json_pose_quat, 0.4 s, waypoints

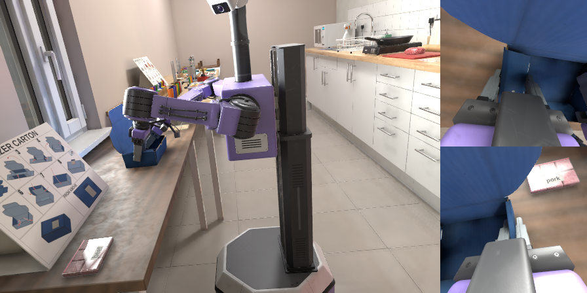R 525 -224 28, 69 -1 -72, 1 -100 3, 14. L 503 -34 46, 29 -5 -96, -1 -100 5, 54. Base. Camera 65 1115 453, 8 -94 -33, -99 -4 -12
{"right": {"position": [0.525, -0.224, 0.028], "rotation": [0.011, 0.927, 0.010, 0.374], "gripper": 0.014}, "left": {"position": [0.503, -0.034, 0.046], "rotation": [0.024, 0.989, -0.002, 0.145], "gripper": 0.054}, "base": [0.000, 0.000, 0.000]}

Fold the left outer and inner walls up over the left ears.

{"right": {"position": [0.527, -0.224, 0.019], "rotation": [0.014, 0.923, 0.009, 0.383], "gripper": 0.012}, "left": {"position": [0.521, -0.015, 0.032], "rotation": [-0.032, 0.924, -0.017, 0.380]}}
